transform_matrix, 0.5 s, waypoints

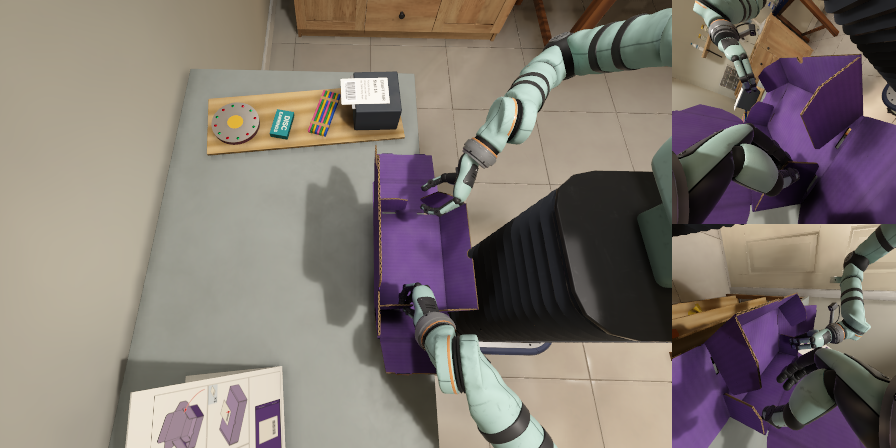R 407 -113 899, 72 -1 -69, 1 100 0, 32, tips 13 17 105, 18 62 105, 4 61 105. L 452 101 854, 28 0 -96, 1 100 0, 0, tips 14 -33 103, 17 -43 105, 4 -43 104. Base. Camera 592 174 1533, 1 -33 -94, -100 -2 0
right matrix: -0.693 0.013 0.721 0.407 0.008 1.000 -0.011 -0.113 -0.721 -0.002 -0.693 0.899; gripper: 0.032; thumb: 0.013 0.017 0.105; index: 0.018 0.062 0.105; middle: 0.004 0.061 0.105
left matrix: -0.961 0.006 0.278 0.452 0.005 1.000 -0.004 0.101 -0.278 -0.003 -0.961 0.854; gripper: 0.000; thumb: 0.014 -0.033 0.103; index: 0.017 -0.043 0.105; middle: 0.004 -0.043 0.104
base: 0.000 0.000 0.000

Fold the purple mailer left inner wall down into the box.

right matrix: -0.702 0.013 0.712 0.408 0.010 1.000 -0.008 -0.112 -0.712 0.002 -0.702 0.846; thumb: 0.012 0.018 0.104
left matrix: -0.961 0.004 0.275 0.453 0.002 1.000 -0.007 0.101 -0.275 -0.007 -0.961 0.852; thumb: 0.019 -0.050 0.096; index: 0.017 -0.031 0.099; middle: 0.004 -0.042 0.102
